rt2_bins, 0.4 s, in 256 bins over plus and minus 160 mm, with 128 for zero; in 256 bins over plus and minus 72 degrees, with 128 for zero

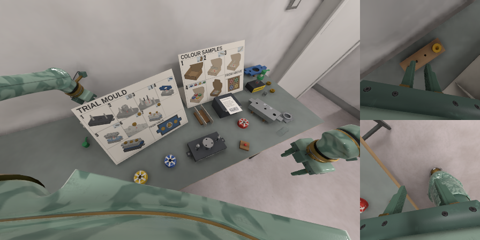R 340 -395 93, -1 0 -100, -96 -28 1, 63. L 480 541 97, 28 -6 -96, -23 -97 0, 21. Base. Camera 120 14 610, 55 11 -83, 19 -98 0

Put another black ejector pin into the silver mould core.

0 128 128 128 128 128 128 110 129 132 113 128 128 128 207 128 128 128
